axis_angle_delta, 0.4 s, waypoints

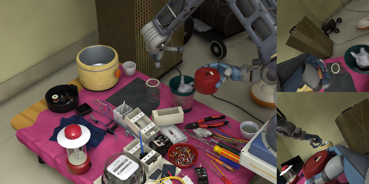R 574 -48 472, 32 94 -14, 95 -31 6, 81, tips 12 -10 103, 17 86 105, 3 85 106, -11 84 102. L 761 4 473, 1 0 -100, -67 74 0, 8, tips 15 -23 91, 15 -50 92, 5 -38 53, -8 -36 47. Camera 26 912 1300, 52 -57 -63, -75 -66 -2

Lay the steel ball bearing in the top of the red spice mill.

right position: 0.0 0.0 0.1; rotation: -0.64 0.77 -0.08 0.1; gripper: 6.8; thumb: -0.1 2.7 0.2; index: -0.1 -2.4 0.3; middle: 0.1 -1.2 0.0; ring: 0.0 -0.8 0.1
left position: -8.1 -1.4 5.1; rotation: 0.02 0.32 0.95 1.5; gripper: 0.0; thumb: -0.1 -0.3 -0.2; index: 0.0 0.6 -0.3; middle: 0.0 0.0 0.0; ring: 0.0 0.0 0.0
